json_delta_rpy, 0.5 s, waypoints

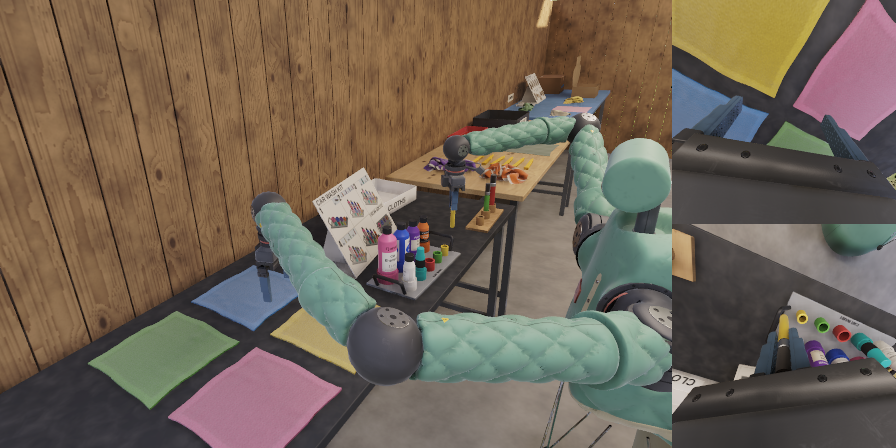R 504 -473 187, 0 -1 -100, -31 95 -1, 15. L 888 175 184, 0 0 -100, 0 100 0, 110. Base. Camera 400 1067 774, 31 -87 -39, -95 -32 -5

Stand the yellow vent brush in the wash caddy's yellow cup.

{"right": {"position": {"x": 17.5, "y": 47.3, "z": -40.4}, "rotation": {"roll": 0.6, "pitch": -0.3, "yaw": 0.1}, "grip": 0.10}, "left": {"position": {"x": 0.3, "y": 0.9, "z": -1.0}, "rotation": {"roll": -0.1, "pitch": 0.0, "yaw": 0.0}}, "base": {"forward": 0.1, "left": 0.2, "turn_left": 0.0}}
